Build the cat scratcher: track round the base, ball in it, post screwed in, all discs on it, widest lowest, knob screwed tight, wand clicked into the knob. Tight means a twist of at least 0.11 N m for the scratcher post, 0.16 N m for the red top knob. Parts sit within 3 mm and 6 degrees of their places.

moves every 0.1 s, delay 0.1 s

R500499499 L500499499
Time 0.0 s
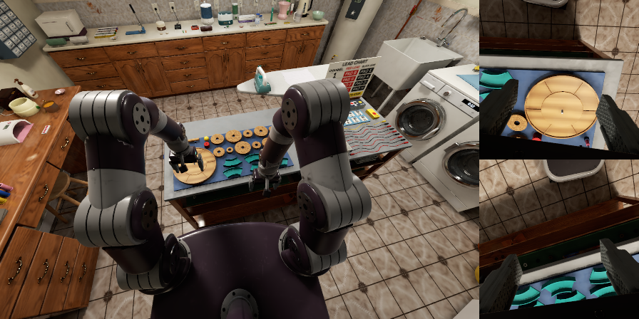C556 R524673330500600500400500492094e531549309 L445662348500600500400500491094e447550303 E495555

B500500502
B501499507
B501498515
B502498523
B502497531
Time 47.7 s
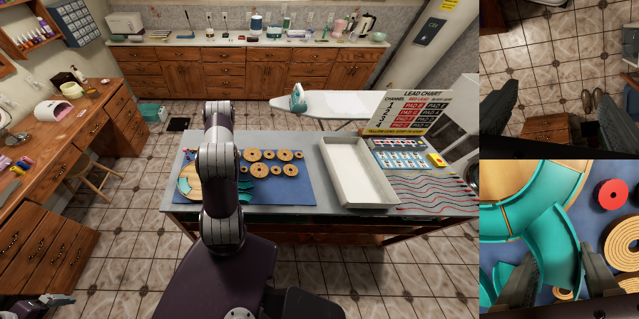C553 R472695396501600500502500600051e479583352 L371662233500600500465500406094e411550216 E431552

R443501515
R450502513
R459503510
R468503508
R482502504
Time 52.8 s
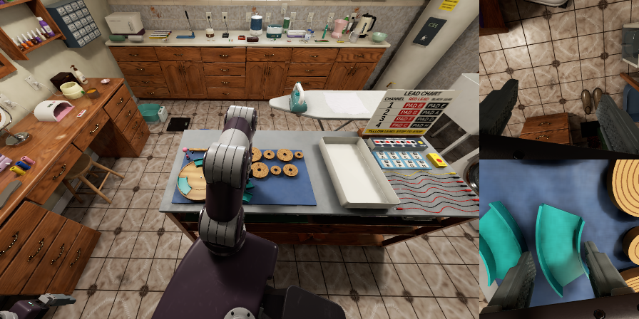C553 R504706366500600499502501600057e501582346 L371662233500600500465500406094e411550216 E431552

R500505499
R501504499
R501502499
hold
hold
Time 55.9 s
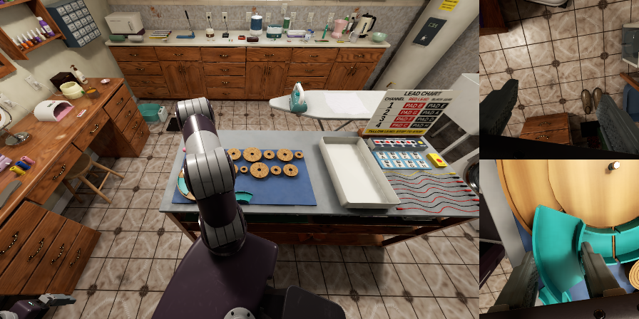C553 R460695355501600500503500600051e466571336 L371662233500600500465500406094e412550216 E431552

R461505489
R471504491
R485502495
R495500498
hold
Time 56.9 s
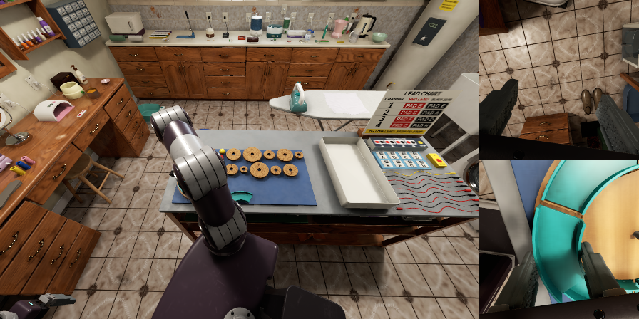C553 R445700352500600500503500600051e456576335 L371662233500600500465500406094e412550216 E431552

R501510499
R501508499
R501504499
R501501499
hold
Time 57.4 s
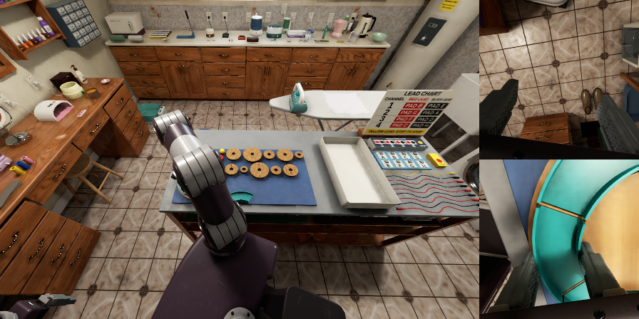C553 R445704352500600500503500600051e455579336 L372662233500600500465500406094e412550216 E431552

hold
R501499499
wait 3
R500499500500500500513
hold
hold
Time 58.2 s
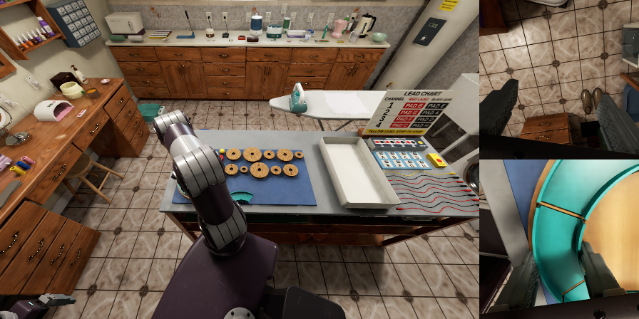C553 R445704352500600500503500600064e455579336 L372662233500600500465500406094e412550216 E431552

hold
R502494498
R504483498
R512476499
R530481498
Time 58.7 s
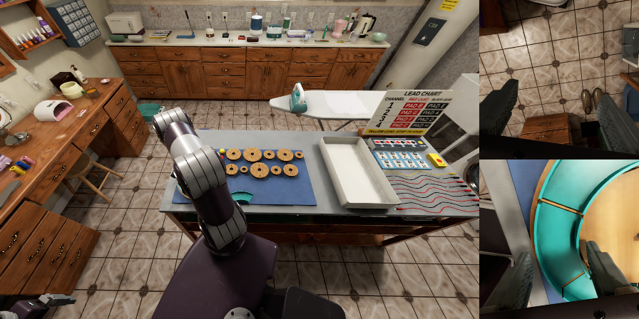C553 R447698351500600500503500600064e459574334 L372662233500600500465500406094e412550216 E431552

R547489498
R559497498
R564501498
R566502498
R564503498e549504501 Le499500500
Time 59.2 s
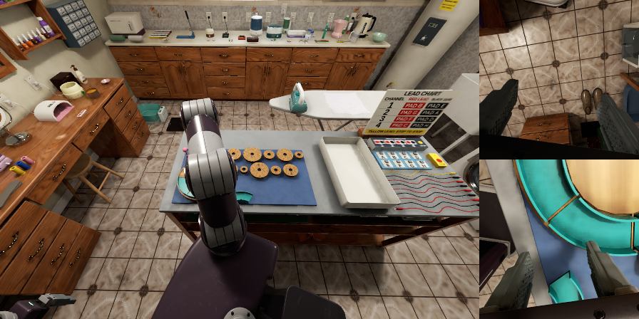C553 R477697351500600500503500600064e480570338 L371662233500600500465500406094e411550216 E431552

R558507498e546509496 Le499499500
R549510498e538512494 Le500498500
R539512499e530513498
R528510499e521511500
R514505500e510506499
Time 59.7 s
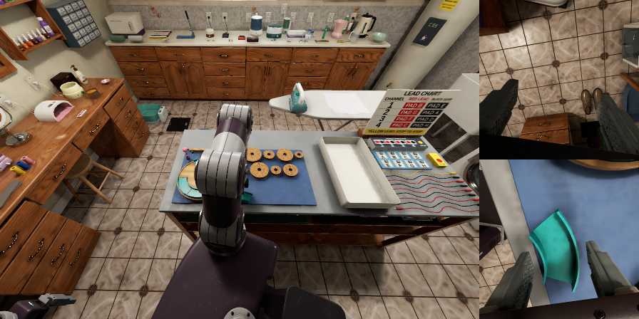C553 R501702350500600500503500600064e499576339 L371662233500600500465500406094e411549216 E431552

Re502501497
hold
hold
R501500499
R500503499
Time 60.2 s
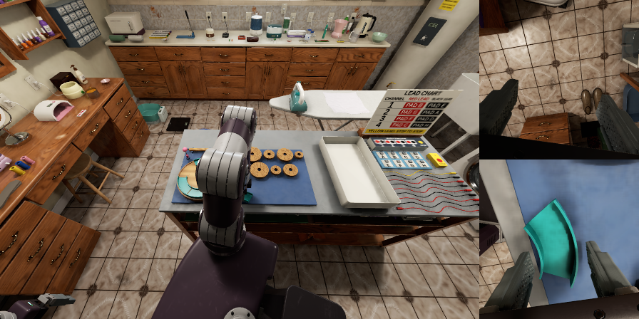C553 R502702351500600500503500600064e499576338 L371661233500600500465500406094e411549216 E431552

R500505498
R499505498500499500500e499505498 Le499500500
R499504498500499500496e499504498
R500504499e500505499 Le499500500
R500505499501500500496e500505500
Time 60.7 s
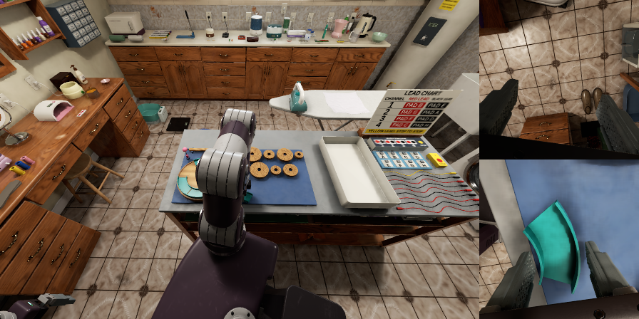C553 R502706350500600500502500600058e499579338 L371661233500600500465500406094e411549216 E431552

R500505499501500500497e500506499 Le499500500
R501504499500500500500e500506498 Le498500500
R501504499e500504499
Re500503500
hold
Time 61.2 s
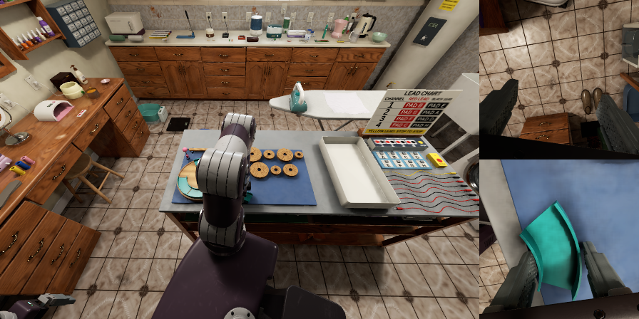C553 R502708350500600500502500600057e499582338 L371661233500600500465500406094e411549216 E431552

R500499499
R500500499500500500496
hold
R500499499500500500496
hold
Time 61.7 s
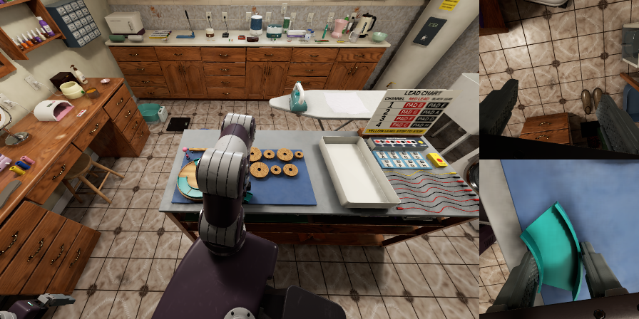C553 R501708350500600500502500600051e499582338 L371661233500600500465500406094e411549216 E431552

R501499499500500500496
hold
R500499499500500500496
hold
hold
hold
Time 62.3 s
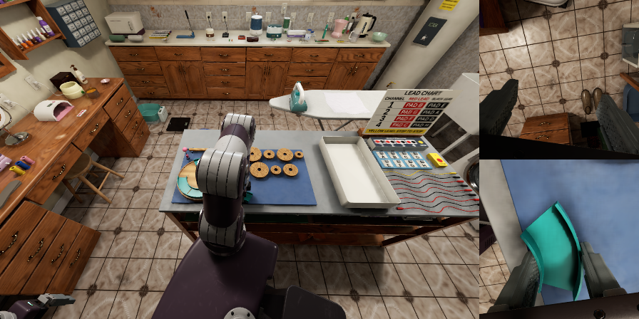C553 R501708350500600500502500600051e499582338 L371661233500600500465500406094e411549216 E431552

R501486499
R499472500
R492465503500496500505
R482465508500492500500
R466477516500487500500
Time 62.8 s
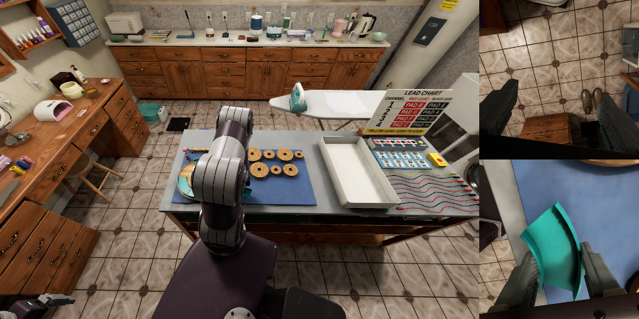C553 R498695352501600500496500600051e495570332 L371661233500600500465500406094e411549216 E431552

R452491524500482501500
R445499528500479501500
R444501529500477501500
R445501528500476501500
R444500528500476502500
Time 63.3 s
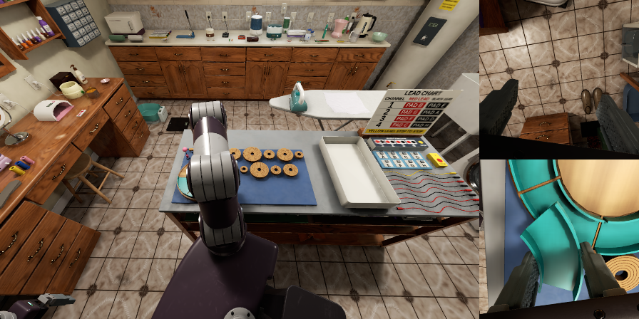C553 R470693366502600500459501591051e476573337 L371661233500600500465500406094e411549216 E431552

R444500528500476502500
R444500528500476501500
R445501527501477501500
R446501527501479501500
R451502525501482501500
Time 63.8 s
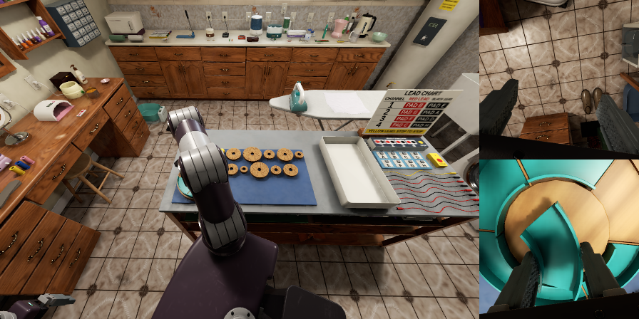C553 R441694382502600500425501566051e460582342 L371661233500600500465500406094e412549216 E431552

R457503522500485501500
R464503517501490501500
R472503513501494501500
R485502507
R495500502
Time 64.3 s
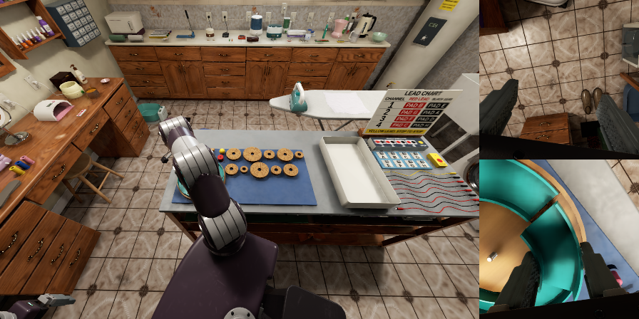C553 R424696390501600500415501553051e451592346 L372661233500600500465500406094e412549216 E431552

hold
hold
hold
hold
R500503498500499500500
R500508497
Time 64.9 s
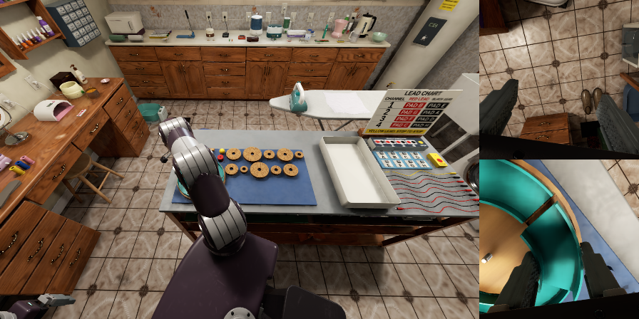C553 R424697390501600500415500552051e451593346 L372661233500600500465500406094e412549216 E431552

R501511497
R501512498
R501510499
R500508499
hold
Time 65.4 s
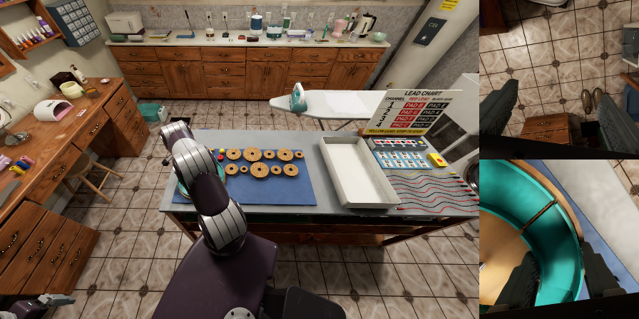C553 R424703390501600500414501552051e450598347 L372661233500600500465500406094e412549216 E431552

R501500499
hold
hold
R501500499500500500513
hold
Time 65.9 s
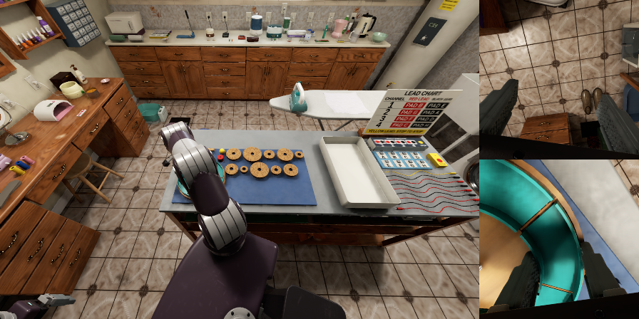C553 R424703390500600500414500552051e451598347 L372661233500600500465500406094e412549216 E431552

hold
R500498499
R500496498
R501486499
R504476502501499500496
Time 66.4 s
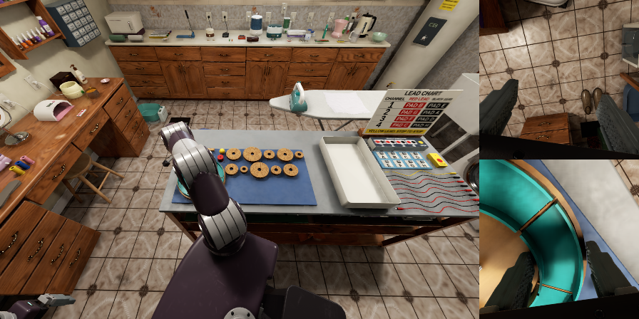C553 R424703390501600500415501552064e451596346 L372661233500600500465500406094e412549216 E431552

R517475510501493499500
R530482519502486499496
R540491527504476499500
R546499531505469498496
R547501532506465498500
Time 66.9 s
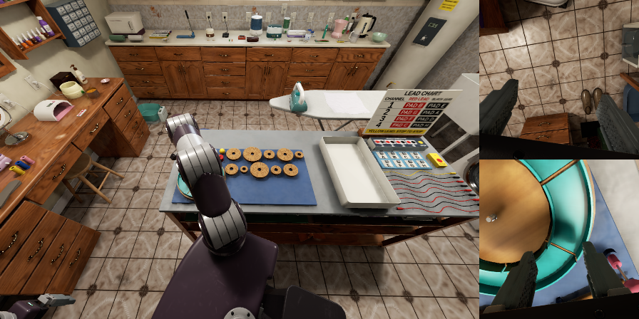C553 R437694400501600505404499527052e461591350 L372661233500600500465500406094e412549216 E431552

R545501532506464499500
R544501531506464500500
R544501530506465501500
R541503529506468502500
R537506526505473502500
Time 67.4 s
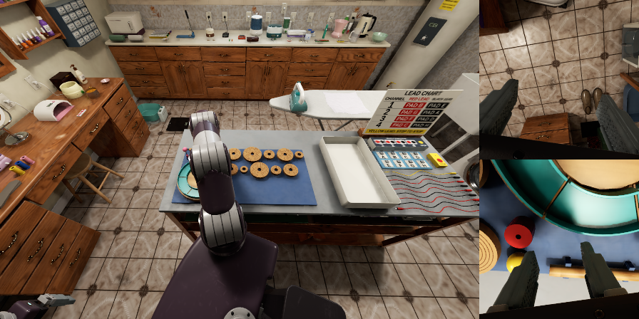C553 R461695417494599514407499462052e477595357 L371661233500600500465500406094e411549216 E431552

R531506522504480501500
R524506516503486501500
R513503508502493501500
R504500502
R501498499501500500500
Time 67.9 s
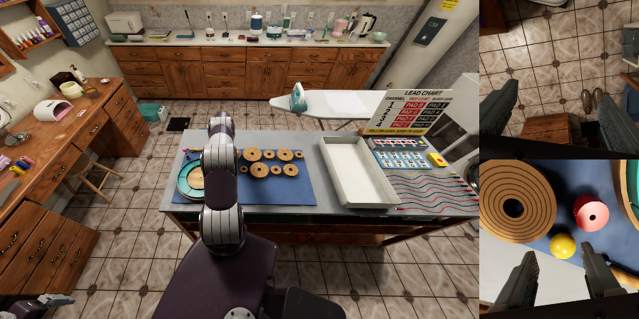C553 R473699425487598516422499438052e484602359 L371661233500600500465500406094e411549215 E431552

hold
hold
R500500499
R499501498
R497502497
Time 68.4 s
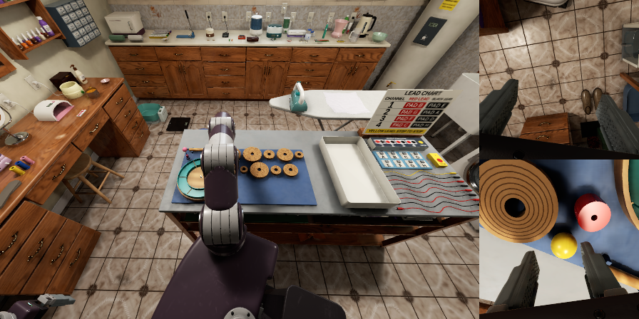C553 R473699426487598516422500438052e484602360 L371661233500600500465500406094e411549216 E431552

R497502497
R497503497500500500497
R498504498
R499504499500500500497
R500504500
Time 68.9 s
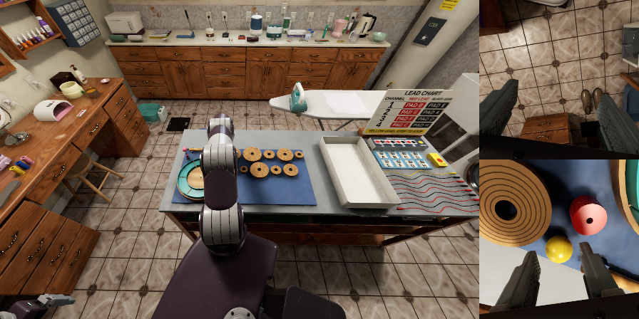C553 R472701425487598516422500438046e483603360 L371661233500600500465500406094e411549216 E431552

R500504500500500500497
R500504500
R500505499
R500504500
R499504500
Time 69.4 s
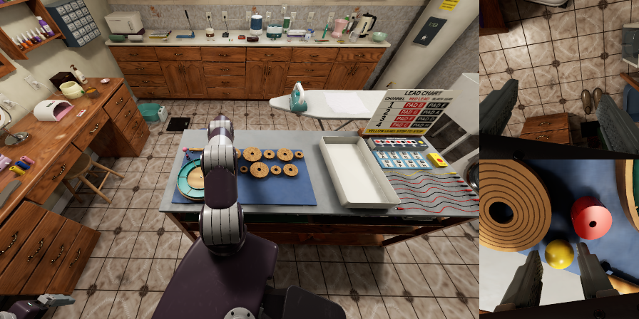C553 R472704425487598516422500438043e483607360 L371661233500600500465500406094e411549216 E431552

R499504500
R500504500
R500504500
R500504499
hold
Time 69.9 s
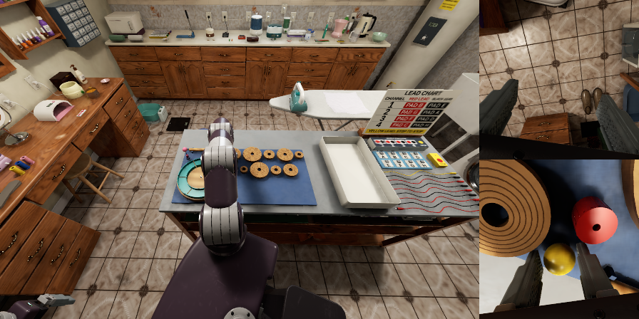C553 R471707426487598516422500438043e483610361 L371661233500600500465500406094e411549216 E431552

hold
R500498499501500500497
hold
R501499499500500500497
R501499499500500500497
